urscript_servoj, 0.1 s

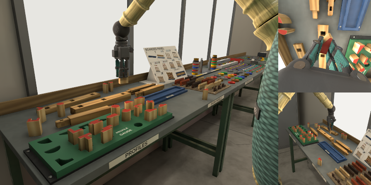R joints 143 9 -9 95 -3 -47 -66, 781 -383 146, 1 -1 -100, -82 57 -1, 19. Torso joints 549. Base. Camera 300 518 354, 37 -88 -29, -92 -39 1
servoj([2.4906, 0.1588, -0.1523, 1.6512, -0.0499, -0.8156, -1.1462])
rq_move(212)
set_torso([0.549])
set_base([0.000, 0.000, 0.0000])

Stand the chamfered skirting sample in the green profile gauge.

servoj([2.5083, 0.0983, -0.1034, 1.7079, -0.0260, -0.7899, -1.1334])
rq_move(234)
set_base([0.000, 0.000, -0.0002])
